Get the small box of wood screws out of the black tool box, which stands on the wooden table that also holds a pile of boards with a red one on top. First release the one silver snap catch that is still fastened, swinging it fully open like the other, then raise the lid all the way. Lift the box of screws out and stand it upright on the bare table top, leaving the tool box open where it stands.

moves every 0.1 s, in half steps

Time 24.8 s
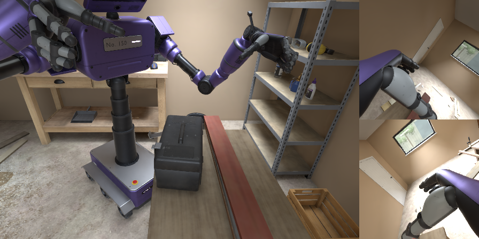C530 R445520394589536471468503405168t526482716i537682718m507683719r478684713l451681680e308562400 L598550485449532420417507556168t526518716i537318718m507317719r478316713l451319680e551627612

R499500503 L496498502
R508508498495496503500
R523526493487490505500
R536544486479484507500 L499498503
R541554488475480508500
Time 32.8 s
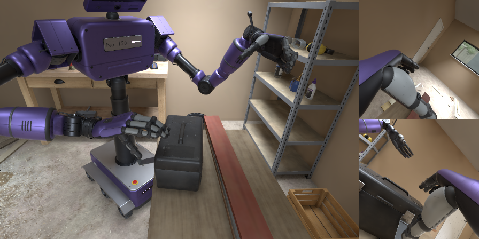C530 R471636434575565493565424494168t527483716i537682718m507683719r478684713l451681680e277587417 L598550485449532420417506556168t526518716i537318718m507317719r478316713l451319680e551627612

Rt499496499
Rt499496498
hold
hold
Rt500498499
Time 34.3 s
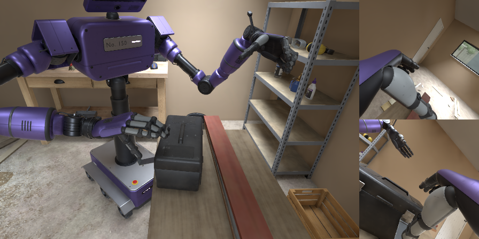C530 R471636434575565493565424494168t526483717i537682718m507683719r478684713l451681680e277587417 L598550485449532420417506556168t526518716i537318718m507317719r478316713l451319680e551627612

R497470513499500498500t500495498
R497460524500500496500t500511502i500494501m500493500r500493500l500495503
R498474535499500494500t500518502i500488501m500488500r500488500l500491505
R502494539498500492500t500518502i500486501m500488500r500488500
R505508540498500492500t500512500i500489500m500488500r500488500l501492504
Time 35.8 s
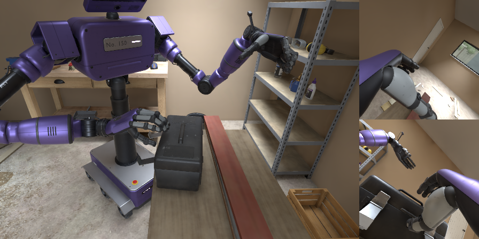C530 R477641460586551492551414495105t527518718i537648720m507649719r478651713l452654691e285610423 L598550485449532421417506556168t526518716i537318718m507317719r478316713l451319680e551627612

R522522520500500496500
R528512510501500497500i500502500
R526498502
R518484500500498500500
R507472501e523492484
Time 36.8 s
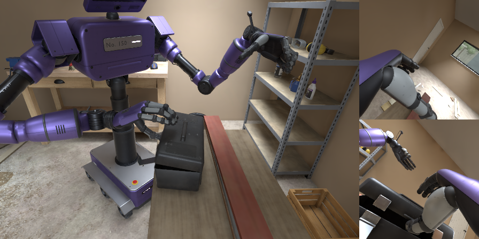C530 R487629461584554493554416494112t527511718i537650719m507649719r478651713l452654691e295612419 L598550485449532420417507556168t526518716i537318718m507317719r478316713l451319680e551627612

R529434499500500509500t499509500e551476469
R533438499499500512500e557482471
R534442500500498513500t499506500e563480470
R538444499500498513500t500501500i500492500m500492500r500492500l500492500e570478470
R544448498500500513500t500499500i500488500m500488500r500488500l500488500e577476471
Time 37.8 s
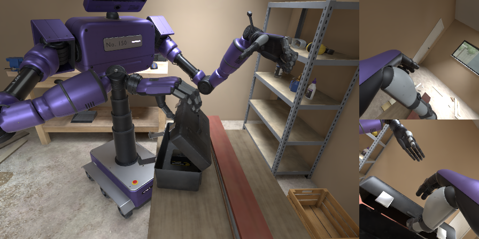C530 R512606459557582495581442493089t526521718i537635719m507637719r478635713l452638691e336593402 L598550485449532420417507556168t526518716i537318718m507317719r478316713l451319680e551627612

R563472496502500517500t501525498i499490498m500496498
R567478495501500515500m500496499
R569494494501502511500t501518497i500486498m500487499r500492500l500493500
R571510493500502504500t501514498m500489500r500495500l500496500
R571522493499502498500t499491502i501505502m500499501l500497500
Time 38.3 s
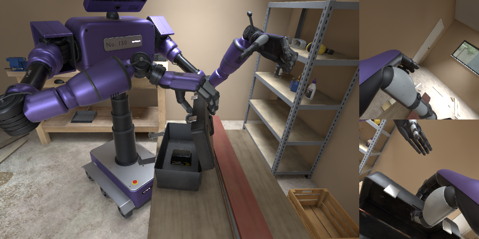C530 R530606457544590497590456493043t528551714i537617717m507623718r478630713l452634691e362581402 L598550485449532420417507556168t526518716i537318718m507317719r478316713l451319680e551627612

R570524491
R562522493i500510502e546530519
R554520495e539528518
R545520495e532530517
R538522496e530532518
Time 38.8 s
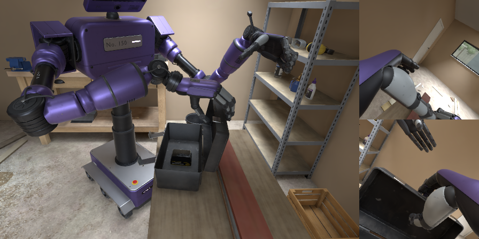C530 R546612456544590497589456493068t526535717i537630719m507629719r478631713l452634691e375584406 L598550485449532420417507556168t526518716i537318718m507317719r478316713l451319680e551627612

R536522495e527530518
R534520496e527528518
R523514497i500499500e518524513
Re509518509
hold
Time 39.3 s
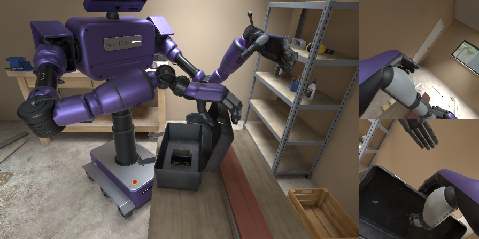C530 R553615455546589496589454492068t526535717i537629719m507629719r478631713l452634691e380587408 L598550485449532420417506556168t526518716i537318718m507317719r478316713l451319680e551627612

hold
hold
hold
hold
R500498500
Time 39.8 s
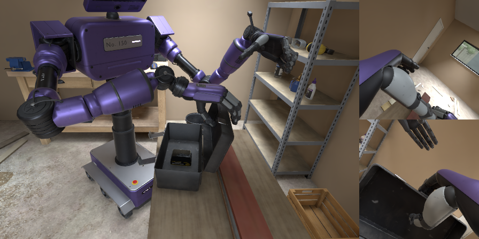C530 R553615455546588496588453492068t526535717i537629719m507629719r478631713l452634691e379588408 L598550485449532420417506556168t526518716i537318718m507317719r478316713l451319680e551627612

hold
hold
hold
hold
R499470503t500498500i500502500m500502500r500502500l500502500
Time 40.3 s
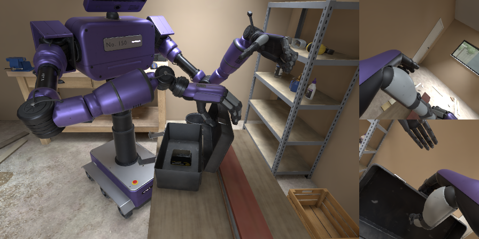C530 R553615455546589496588454492068t526535717i537629719m507629719r478631713l452634691e379588408 L598550485449532420417506556168t526518716i537318718m507317719r478316713l451319680e551627612

R498440501t500496500i500504500m500504500r500504500l500504500
R495420503500498500500i500504500e514454493
R487424505496494502500t500496500i500504500m500504500r500503500l500503500e509450491
R466444504492484502500l500502500e485450483
R446468505488472504500t500497500i500502500m500502500r500502500l500502500
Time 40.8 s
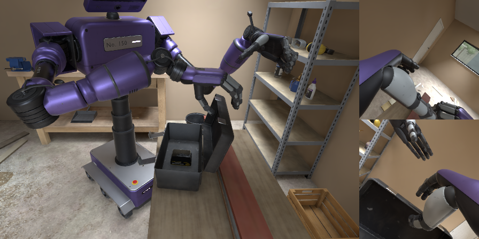C530 R548598455546589496589454502079t526530717i537635719m507635719r478635713l452639691e378576405 L598550485449532420417506556168t526518716i537318718m507317719r478316713l451319680e551627612

R437484504489466506500
R435490504489464506500t500498500i500502500m500502500r500502500l500502500
R437496505490466507500
R438500507490466507500t500498500i500502500m500502500r500502500l500502500
R440504506490466507500r500502500l500502500
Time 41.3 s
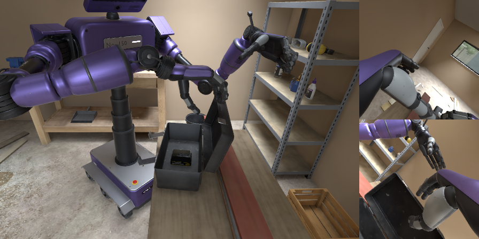C530 R531597457543590499584460538084t526527717i537637719m507637719r478638713l452641691e362564399 L598550485449532420417507556168t526518716i537318718m507317719r478316713l451319680e551627612

R444510504491466509500t500497500i500502500m500502500r500503500l500503500
R450516503489466510500r500502500l500502500
R454522506489468510500t501497500i500503500m500503500r500502500l500502500
R458532506489468510500m500502500
R462540504489468510500t500497500i500503500m500503500r500503500l500502500
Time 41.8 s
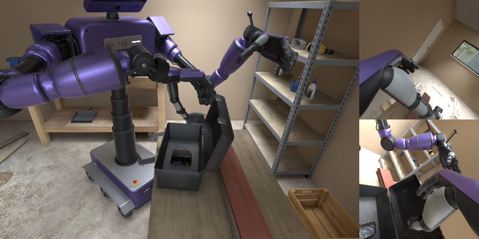C530 R518603458539592500567471568091t526523717i537640719m507641719r478641713l452645691e356565398 L598550485449532420417507556168t526518716i537318718m507317719r478316713l451319680e551627612

R466552504489466510500l500502500
R473558505488466511500t500497500i500503500m500503500r500503500l500503500e539526509
R478570505488468511500e547526512
R481576503487468509500t500497500i500503500m500503500r500503500l500503500e550532515
R484582504487468509500e556534516
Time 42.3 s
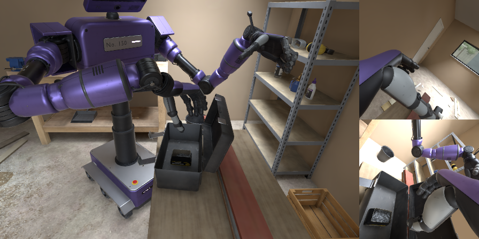C530 R511621459534594501541484590099t526520717i537644719m507645719r478645713l452649691e360572400 L598550485449532420417507556168t526518716i537318718m507317719r478316713l451319680e551627612

R486586503485468510500t500497500i500503500m500503500r500503500l500503500e559532519
R487586505485468510500e560532521
R487582505486470507500t500497500i500503500m500502500r500503500l500502500e560528521
R487576505486472507500e555524519
R490560503488478506500i500501500e550520519
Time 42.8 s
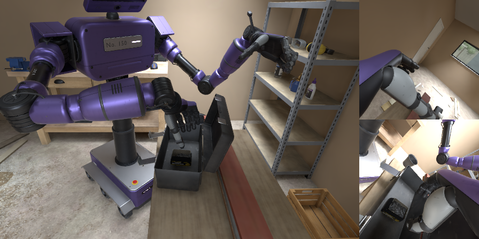C530 R507643459529596499512497599105t526516717i537648719m507647719r478649713l452652691e370578403 L598550485449532420417506556168t526518716i537318718m507317719r478316713l451319680e551627612

R494532505494488505500e537512515
Re525506510
R496498502498502501500
hold
R498504501t500502500r500498500l500498500
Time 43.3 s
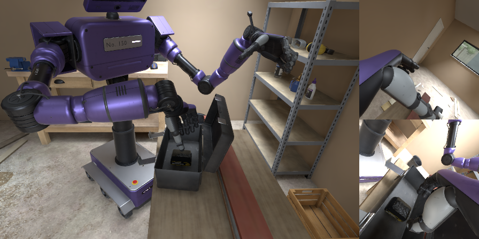C530 R507646459527596498510500600106t526516717i537648719m507647719r478649713l452652691e373579404 L598550485449532420417506556168t526518716i537318718m507317719r478316713l451319680e551627612

R498526501t500505500i500498500m500499500
R496556502i500497500m500497500r500497500l500497500
R496578500497500499500t500505500m500498500r500497500l500497500
R497580499t501512500i500494500m500496500r500495500l500495500e510544515
R496570500t500500501i500499500m500500501e512536514
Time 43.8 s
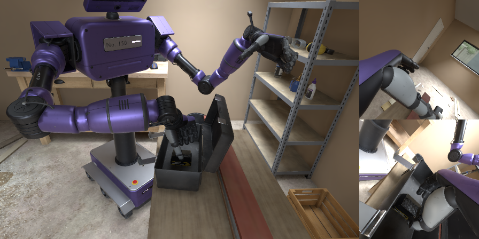C530 R506664459527596497509501600090t527527717i537642719m507644719r478643713l452646691e373586406 L598550485449532421417506556168t526518716i537318718m507317719r478316713l451319680e551627612

R496558502t500506500i500496500m500497500r500494500l500495500e511532512
R496548502t499501500i500497500m500497500r500497500l500498500
R496540500t500510500i500488500m500488500r500490500l500490500
R498522501t500510500i500488500m500488500r500488500l500489500
Rt500510500i500488500m500488500r500488500l500489500
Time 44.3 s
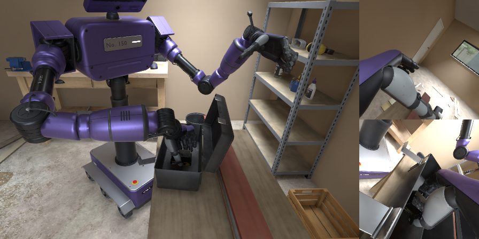C530 R506675459527596497510501600071t527534718i537630720m507632719r478630713l452633691e372592407 L598550485449532420417506556168t526518716i537318718m507317719r478316713l451319680e551627612

R498496501t500499500i500499500m500499500r500496500l500496500
Rt500508498i500497499m500500499
Rt501518496i500492498m500498498
Rt502524496i499489498m500495499
Rt501521496i499488498r500496499
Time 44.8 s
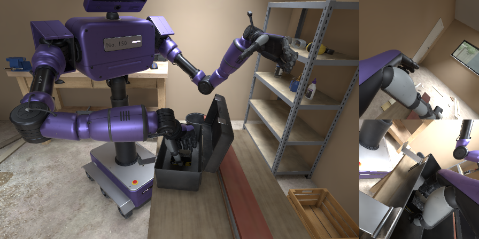C530 R506675459527596497510500600067t527537717i537630719m507630719r478628713l452631691e372592407 L598550485449532420417506556168t526518716i537318718m507317719r478316713l451319680e551627612

Rt501523496i499484498m500492499l500497500
hold
Rt501523495
Rt501524495
hold
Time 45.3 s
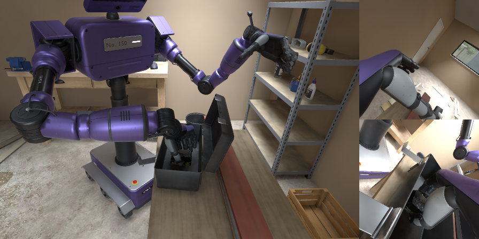C530 R506675459527596497509500600066t527537717i536629720m507629719r478627712l452628691e372592407 L598550485449532420417506556168t526518716i537318718m507317719r478316713l451319680e551627612

hold
R498496501
hold
hold
R498466501
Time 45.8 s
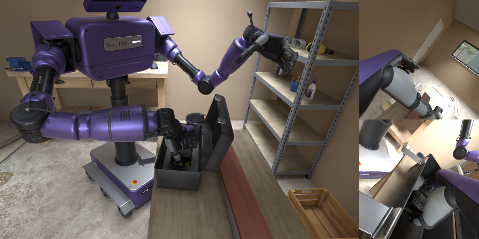C530 R506674459527596497510500600066t527537717i536629720m507629719r478627712l452628691e372592407 L598550485449532420417506556168t526518716i537318718m507317719r478316713l451319680e551627612

R498434501
R501408502t499524495i500484497e518462495
R497398504e522458495
R498398501e523462497
R498402501e524464499
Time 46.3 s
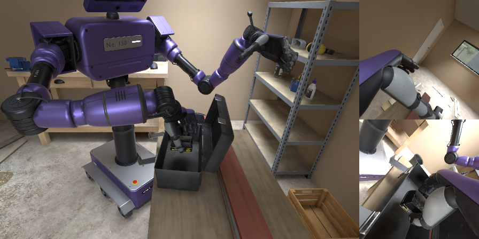C530 R506650459528596496510501600066t527537717i537629720m507629719r478627712l452628691e371582404 L598550485449532420417506556168t526518716i537318718m507317719r478316713l451319680e551627612

R499404494501502502500e524462499
R499406480501506502500e517466498
R498426452501512502500e503474496
R497450425500518500500e493480495
R496474405502522499500e484494495
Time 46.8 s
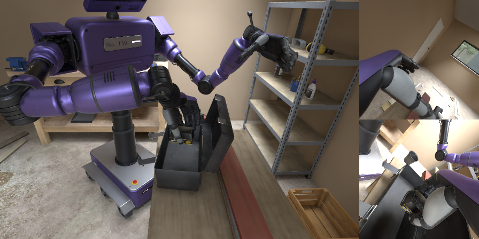C530 R506631446527596493520501598066t527537717i537629720m507629719r478627712l452628691e368571401 L598550485449532420417506556168t526518716i537318718m507317719r478316713l451319680e551627612

R496490401502524499500e482502496
R495498399500526500500e485502497
R494498402498526501500e492498497
R496494401497526499500
R496494401496526497500
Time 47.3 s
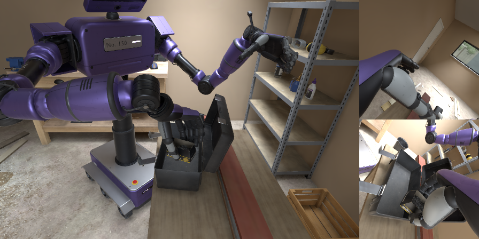C530 R505631417524596489544499590066t527537717i537629720m507629719r478627712l452628691e359570399 L598550485449532420417506556168t526518716i537318718m507317719r478316713l451319680e551627612

R495496399496524500500
R496500401496524500500e510498502
R498506404495526498500e505502502
R498518409495526498500e511508503
R498540422496524497500e518520504
